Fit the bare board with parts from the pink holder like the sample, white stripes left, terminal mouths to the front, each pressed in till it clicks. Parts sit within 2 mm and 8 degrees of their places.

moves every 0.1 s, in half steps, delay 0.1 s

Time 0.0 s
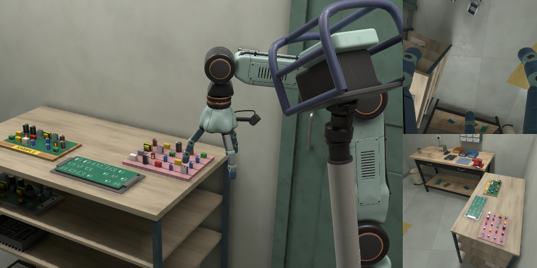C524 R509648534501600500442500418142t500418647i571541647m429541647e595602533

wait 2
B501502498
B502504496
B502506494
B503507493
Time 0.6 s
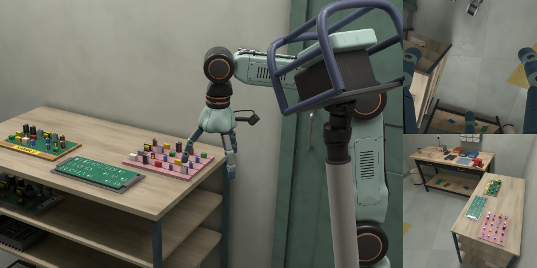C524 R508648534501600500442500419142t500418647i571541647m429541647e593602532

B504509491
B505510489
B505512487
B506514486
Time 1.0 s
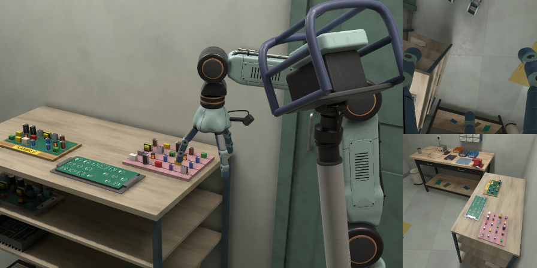C524 R505648535501600500439500420142t500418647i571541647m429541647e591602530

B507516484
B508518482
B508519480
B509520479
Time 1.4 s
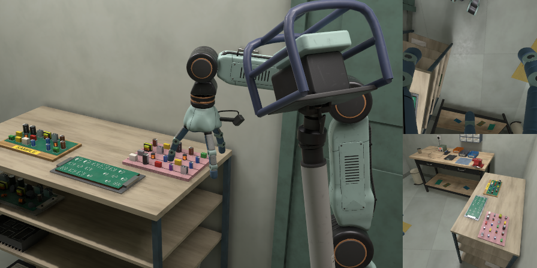C524 R497648536501600500435500424142t500418647i571541647m429541647e582602525

B510522477
B511524476
B511525474
B512526473
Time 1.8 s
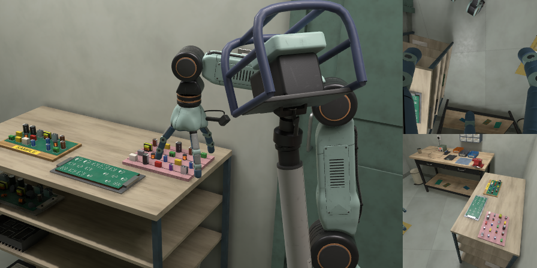C524 R488648537500600500429500429142t500418647i571541647m429541647e573602521

B512527472
B513528471
B513530469
B514531467
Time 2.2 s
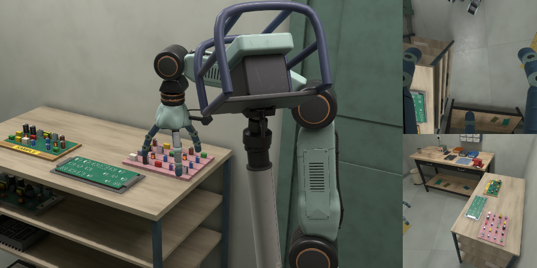C524 R478648540500600500423500436142t500418647i571541647m429541647e560602516

B515532467
B516533465
B516534465
B516535464
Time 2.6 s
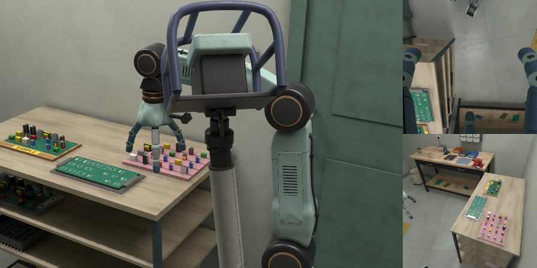C524 R467648544500600500418500443142t500418647i571541647m429541647e549602513

B516535463
B517536461
B517537461
B517538461
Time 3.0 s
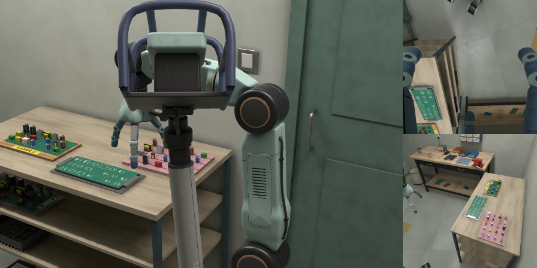C524 R453648551500600500411500454142t500418647i571541647m429541647e528602510

B518539460
B518539460
B518539459
B518539459
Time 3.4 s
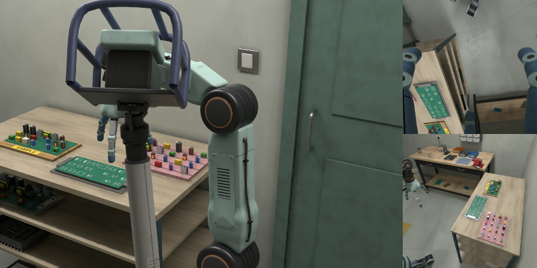C524 R442648559500600499407500464142t500418647i571541647m429541647e515602509

B519540458
B519540459
B519540458
B519540458
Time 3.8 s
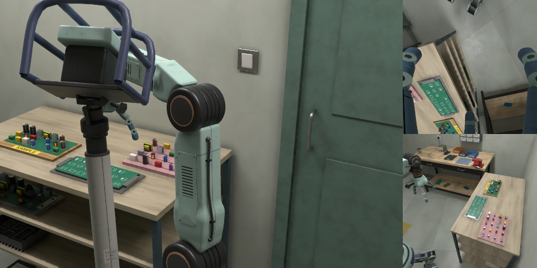C524 R431648569500600499403500476142t500418647i571541647m429541647e496602511

B518539459
B518539459
B518539459
B518539459
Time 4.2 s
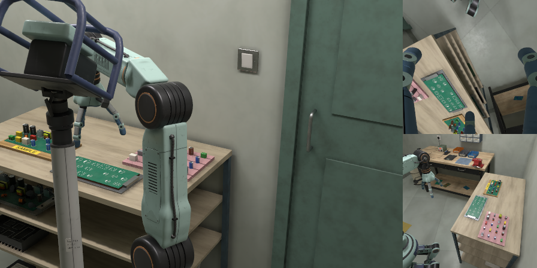C524 R419648582500600499400500491142t500418647i571541647m429541647e473602516

B518539460
B518538461
B518537461
B517537461
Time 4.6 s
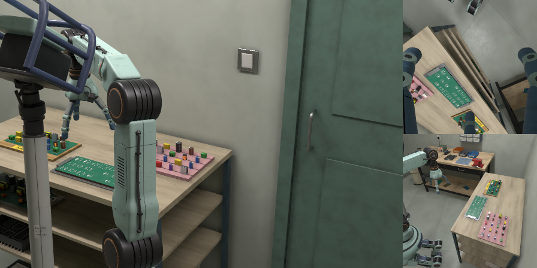C524 R412648593500600499400500501142t500418647i571541647m429541647e461602520

B517537462
B516535463
B516535463
B516534465
